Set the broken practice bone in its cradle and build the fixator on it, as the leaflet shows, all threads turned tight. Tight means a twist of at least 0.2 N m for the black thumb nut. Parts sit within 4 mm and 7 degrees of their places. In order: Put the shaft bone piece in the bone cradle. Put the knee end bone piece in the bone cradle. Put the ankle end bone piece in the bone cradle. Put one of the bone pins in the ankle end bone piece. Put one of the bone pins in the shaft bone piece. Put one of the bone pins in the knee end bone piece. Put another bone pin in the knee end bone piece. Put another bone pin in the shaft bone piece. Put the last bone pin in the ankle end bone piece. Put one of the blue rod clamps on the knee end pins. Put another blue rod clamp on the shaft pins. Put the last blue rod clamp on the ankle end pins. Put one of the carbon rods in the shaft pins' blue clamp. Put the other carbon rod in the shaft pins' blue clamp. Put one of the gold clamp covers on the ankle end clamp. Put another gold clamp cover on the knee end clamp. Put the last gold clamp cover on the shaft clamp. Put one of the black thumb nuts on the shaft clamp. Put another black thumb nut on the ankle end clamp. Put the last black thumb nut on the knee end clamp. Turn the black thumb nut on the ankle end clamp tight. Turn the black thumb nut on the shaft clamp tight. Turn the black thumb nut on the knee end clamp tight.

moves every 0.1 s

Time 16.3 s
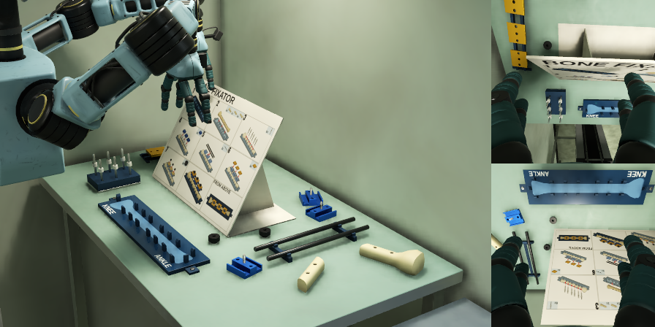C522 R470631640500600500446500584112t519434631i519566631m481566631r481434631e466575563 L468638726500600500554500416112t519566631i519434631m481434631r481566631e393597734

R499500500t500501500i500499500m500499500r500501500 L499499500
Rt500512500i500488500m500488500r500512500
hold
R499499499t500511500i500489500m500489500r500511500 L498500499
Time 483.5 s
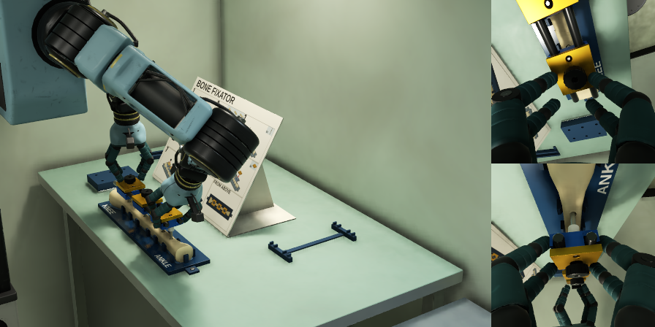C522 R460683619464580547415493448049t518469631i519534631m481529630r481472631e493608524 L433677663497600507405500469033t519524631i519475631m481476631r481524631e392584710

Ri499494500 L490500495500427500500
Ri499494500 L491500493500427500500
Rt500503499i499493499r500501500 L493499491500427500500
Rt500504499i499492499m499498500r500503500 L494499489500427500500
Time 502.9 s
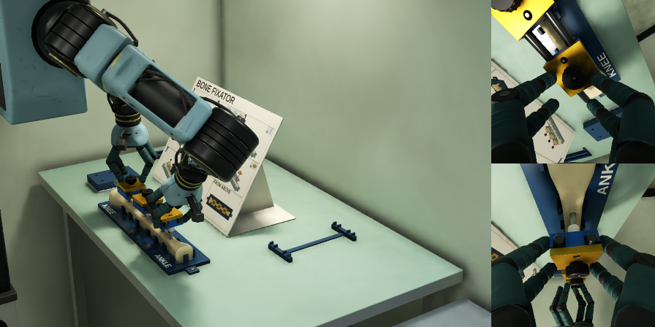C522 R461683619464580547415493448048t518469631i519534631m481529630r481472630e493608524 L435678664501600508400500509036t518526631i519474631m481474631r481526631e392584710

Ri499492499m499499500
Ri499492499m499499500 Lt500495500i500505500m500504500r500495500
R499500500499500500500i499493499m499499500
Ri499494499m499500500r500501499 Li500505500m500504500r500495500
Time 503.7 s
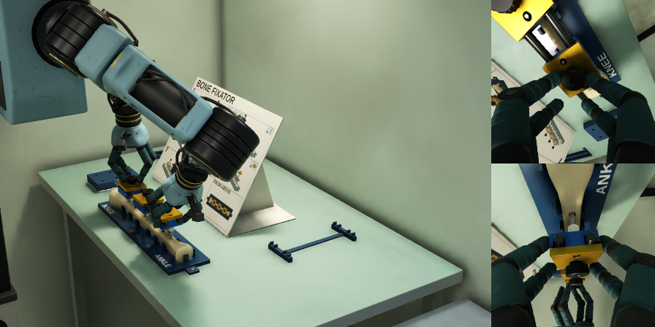C522 R460683619463580546415491448049t518469631i519534631m481529631r481471631e493608524 L435678664501600508400500509024t518520631i519480631m481481631r481518631e392584710

Rt500502499i499495499 Lt500483493i500527488m500525489r500475488
Ri499495500r500501500 Lt500480491i500531484m500528486r500471485
Ri499494500m499500500 L498499499t500483493i500527487m500517491r500483491
Rt500504499i499492499m499498500r500503499 Lt500484494i500526488m500511495r500489495
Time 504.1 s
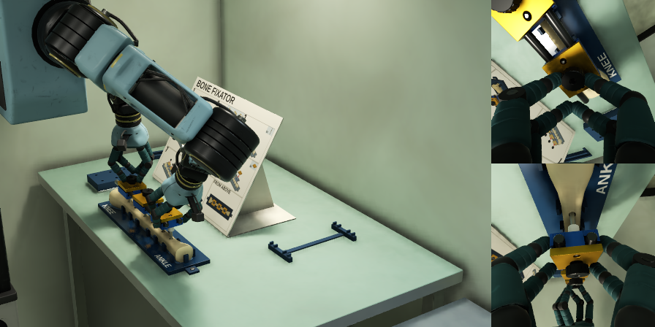C522 R460683619463580546415491448049t518469631i519534631m481529631r481471631e493608524 L435678664501600508400500509020t519518630i519482631m481494626r481505626e392584710

Rt500505500i499490499m499497500r500505500 Lt500486495i500523490m500509496r500492496
Ri499490499m499497500 L498499499t500487496i500521491m500507497r500493497
Ri499491499m499497500r500503500 Lt500488497i500519493m500505498r500495498
Rt500503499i499492499m499499500r500501499 L498499500t500489497i500518494m500504499r500496499
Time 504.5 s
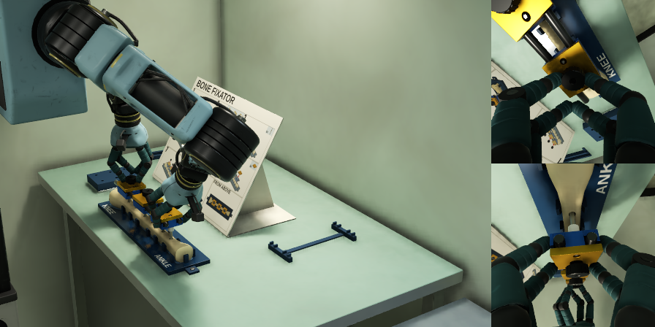C522 R460683619463580546415491448048t518470631i519534631m481528631r481472631e493608524 L435678664501600508400500509020t519518630i519482631m481493627r481505626e392584710

Rt500502499i499493499m499500500r500500499 Lt500490497i500516494m500503499r500497499
R499501499i499494499m499501500 Lt500492497i500514495m500501500r500499500
Rt500502500i499495499m499501500r500499500 Lt500494498i500511496m500498501r500502501
Rt500503500i499493499m499500500r500502500 L499500499t500496499i500509497m500496501r500504502
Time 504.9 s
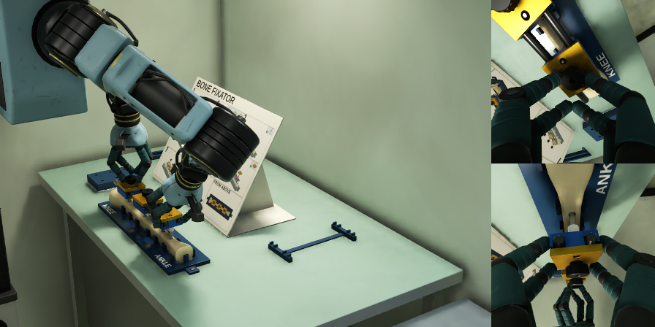C522 R460683619463580546415491448049t518469631i519534631m481529631r481471630e493608524 L434678664501600508400500509021t519518631i519481631m481492628r481506627e392584710

Rt500505500i499491499m499497500r500504500 Lt500497499i500507498m500495502r500505502
Ri499490499m499496500r500505500 Lm500495501
Ri499491499m499497500r500503500 Lr500503501
Rt500502500i499495500m500499500r500501500 Lt500498500i500503499m500499500r500501500
Rt500500499i500501500m500500499r500499500 Lt500499500i500499500m500502499r500498499
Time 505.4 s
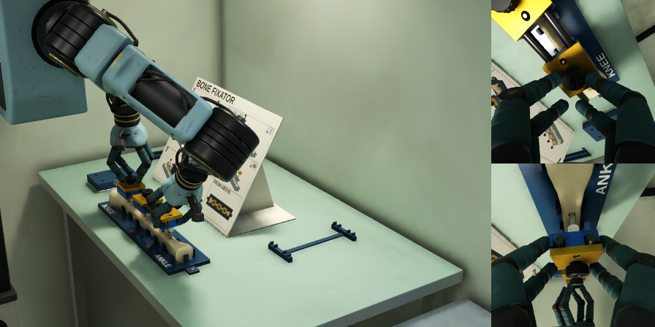C522 R460683619463580547415491448048t518469631i519534631m481528631r481472631e493608524 L434678664501600508400500509022t519519631i519481631m481487629r481511629e392584710

Rt500498500i500502500m500502500r500497500 Lt500502500i500498500m500501500r500500499
Rt500495500i500504500m500505500r500495500 Lt500504500i500496500m500498500r500503500
Rt500490500i500510500m500512500r500488500 Lt500511500i500490500m500488501r500514501
Ri500510499m500514500 Lt500522500i500479500m500474502r500528503
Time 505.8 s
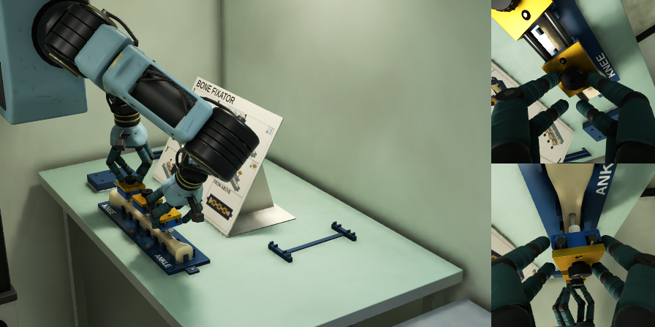C522 R460683618463580546415491448058t518465631i519539632m481532631r481467631e493608524 L434678664501600508400500509031t519524631i519477631m481485629r481514629e392584710

Rm500514500 Lt500517500i500482500m500475502r500526502
Ri500500499m500505500 Lr500519501
Ri500497500m500500501 Lm500490500r500510500
Rm500498500
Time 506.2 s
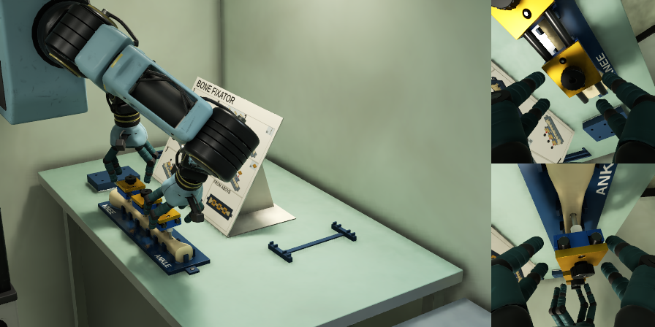C522 R460683619463580546415491448069t518459631i519544631m481543631r481460631e493608524 L434678664501600508400500509064t519540631i519460631m481461631r481538631e392584710

Rm500498500
Ri500498500
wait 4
R499499500 L499499499
R499498500 L499498499
R499494499 L499494499
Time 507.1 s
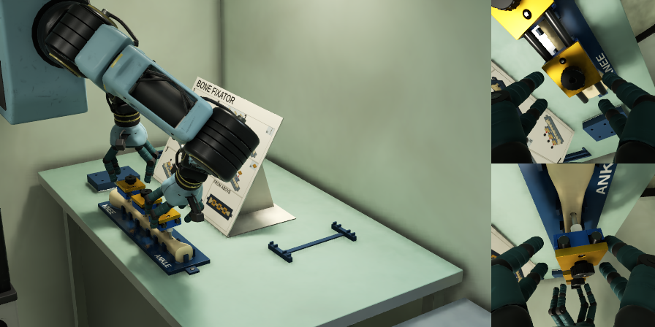C522 R460683619463580546415491448066t518459631i519541631m481541631r481460631e493608524 L434678664501600508400500509065t519541631i519459631m481459631r481540631e392584710

R499489499 L499489500
R499483499 L499483500
R499478500e506490498 L499479500
R500477499 L499477499
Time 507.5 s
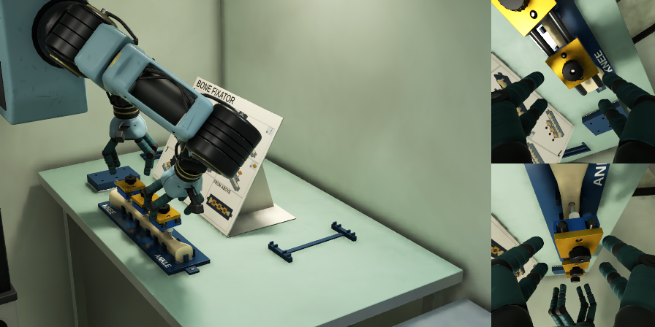C522 R460677619463580546415491448066t518459631i519541631m481541631r481460631e494606523 L434672664501600508400500509065t519541631i519459631m481459631r481540631e390582711

R499478499 L499478499
R499478500500500501500 L499478499
R499476499 L500476499
R499475500 L499475500e497486501
